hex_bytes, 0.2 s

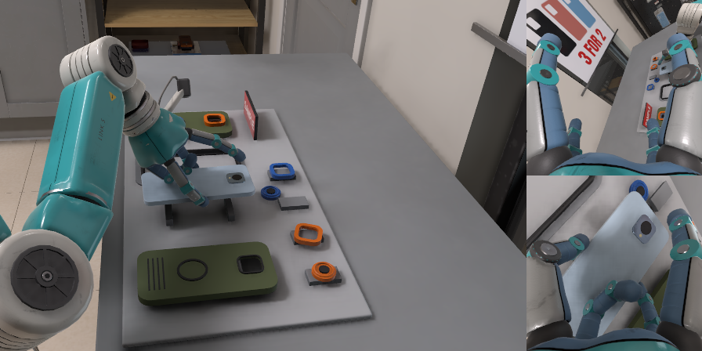R -68 451 652, 54 83 14, 25 0 -97, 71, tips 0 -43 123, 73 0 123, 0 41 124, 17 0 79. L -229 116 1040, 64 7 -77, -77 -4 -64, 126, tips 0 73 123, 73 0 123, 0 -73 123, -73 0 123. Base. Camera 511, 4 55 83, 100 -6 0

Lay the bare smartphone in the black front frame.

82364881E7C17EB8238F18008008008008008008008008008008008008007F8800800800800000800800800800800800800800800800800800800800800
